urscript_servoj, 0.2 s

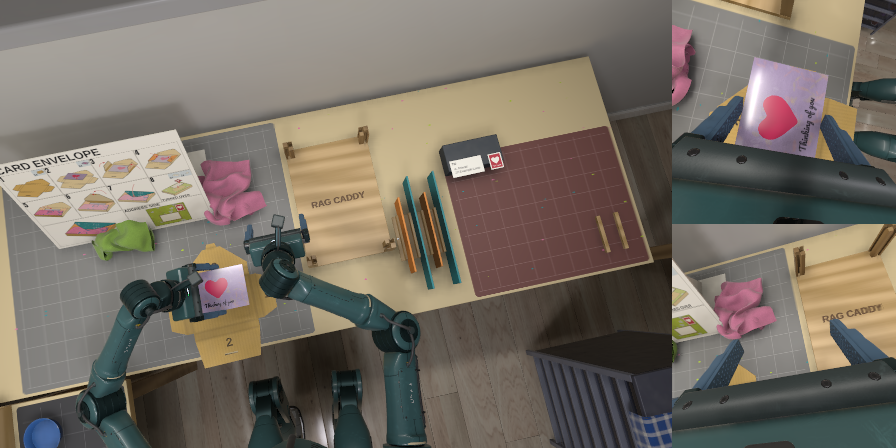R joints 82 8 -56 77 -140 95 47, 630 -21 985, 64 5 -77, 8 -100 1, 110. L joints 67 39 -45 92 -86 95 -38, 506 144 920, 4 -54 -84, -100 -8 0, 99. Torso joints 259. Base. Camera 434 -132 2092, 16 -2 -99, -13 -99 0
servoj([1.4310, 0.1391, -0.9785, 1.3466, -2.4436, 1.6558, 0.8283]) # right
rq_move(0) # right
servoj([1.1767, 0.6834, -0.7778, 1.6067, -1.5041, 1.6569, -0.6605]) # left
rq_move(26) # left
set_torso([0.259])
set_base([0.000, 0.000, 0.0000])

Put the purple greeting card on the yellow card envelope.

servoj([1.4304, 0.1395, -0.9781, 1.3455, -2.4431, 1.6544, 0.8272]) # right
servoj([1.1775, 0.6820, -0.7788, 1.6047, -1.5047, 1.6575, -0.6609]) # left
rq_move(59) # left
set_base([-0.005, 0.013, 0.0076])
